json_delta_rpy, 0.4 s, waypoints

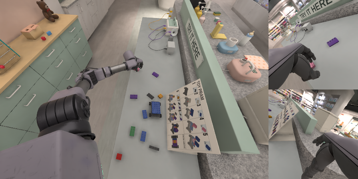R 411 -302 191, 11 24 -96, 94 30 18, 96, tips 15 -12 123, 26 105 124, 5 106 125, -16 106 122, -40 102 103. L 469 662 101, 1 -1 -100, -86 -51 0, 38, tips 15 -21 125, 23 -74 126, 5 -73 125, -11 -40 66, -27 -38 60. Base. Head 68 57. Camera 186 65 770, 20 50 -84, 93 -37 0

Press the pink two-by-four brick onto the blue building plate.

{"right": {"position": {"x": 0.0, "y": -0.1, "z": 0.0}}, "left": {"position": {"x": 3.4, "y": 86.6, "z": -24.9}, "rotation": {"roll": 0.9, "pitch": 0.3, "yaw": 12.1}, "grip": 0.39, "thumb": {"thumb_x": 0.1, "thumb_y": 0.2, "thumb_z": 0.0}, "index": {"index_x": -0.3, "index_y": -0.1, "index_z": 0.0}, "ring": {"ring_x": -0.1, "ring_y": 0.0, "ring_z": 0.1}, "little": {"little_x": -0.1, "little_y": 0.0, "little_z": 0.1}}, "base": {"forward": -0.3, "left": 0.0, "turn_left": 0.0}}
